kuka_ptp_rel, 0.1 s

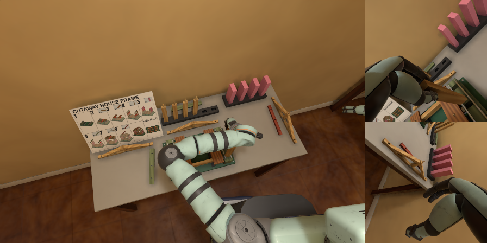R joints 34 57 -6 52 116 -88 -74, 539 -515 195, 36 -14 -92, 35 94 -1, 61, tips 13 3 104, 18 76 105, 3 76 105. L joints 76 57 -75 122 79 -103 127, 463 144 267, 0 1 -100, -98 -18 0, 9, tips 11 -27 105, 17 -49 104, 3 -49 104. Torso joints 323. Base. Camera 104 376 1175, 42 -2 -91, -7 -100 -2

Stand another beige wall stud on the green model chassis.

R: PTP_REL {A1 0.04, A2 -0.02, A3 -0.01, A4 -0.07, A5 -0.01, A6 -0.01, A7 -0.03}
L: PTP_REL {A1 0.18, A2 -0.23, A3 0.41, A4 -1.76, A5 2.09, A6 1.08, A7 -2.14}
L: GRIP(0.0)
